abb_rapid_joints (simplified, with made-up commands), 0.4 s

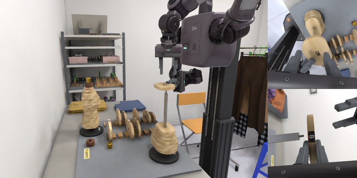R joints -10 22 -85 123 58 0 -100, 304 92 390, 89 46 -3, 5 -2 100, 15. L joints -25 137 35 131 -48 40 -132, 348 164 468, -13 -20 -97, 84 -55 0, 49. Torso joints 931. Base. Camera 736 898 580, -28 -93 -23, -96 29 0
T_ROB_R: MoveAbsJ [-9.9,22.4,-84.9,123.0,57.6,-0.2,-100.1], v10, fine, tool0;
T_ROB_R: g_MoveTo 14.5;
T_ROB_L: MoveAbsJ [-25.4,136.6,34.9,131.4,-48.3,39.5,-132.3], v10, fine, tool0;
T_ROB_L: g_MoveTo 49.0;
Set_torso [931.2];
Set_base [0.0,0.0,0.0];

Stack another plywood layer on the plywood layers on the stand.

T_ROB_R: MoveAbsJ [-10.8,19.6,-86.2,119.8,59.1,3.1,-102.8], v40, fine, tool0;
T_ROB_R: g_MoveTo 0.3;
T_ROB_L: MoveAbsJ [-25.5,136.6,34.9,131.4,-48.2,39.5,-132.3], v10, fine, tool0;
